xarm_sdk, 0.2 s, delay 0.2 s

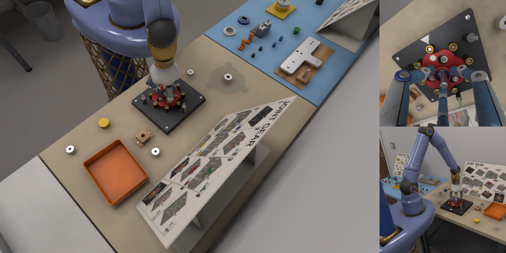R 378 -124 908, -3 0 -100, 85 53 -3, 31, tips 0 -26 146, 20 12 145, -18 12 145. Base. Camera 736 -418 1517, -30 36 -88, 73 68 3
arm.set_servo_cartesian([377.8, -124.3, 908.0, -178.5, -1.0, 121.9])
arm.set_gripper_position(187)
arm.move_thumb(0.0, -25.7, 145.8)
arm.move_index(20.1, 12.1, 145.1)
arm.move_middle(-18.4, 11.6, 144.6)
base.move(0.0, 0.0, 0.0)

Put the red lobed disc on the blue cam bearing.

arm.set_servo_cartesian([377.9, -124.3, 903.7, -178.6, -0.9, 121.9])
arm.set_gripper_position(202)
arm.move_thumb(0.0, -27.3, 145.9)
arm.move_index(21.4, 12.3, 145.4)
arm.move_middle(-19.8, 12.7, 144.9)
base.move(0.0, 0.1, 0.0)
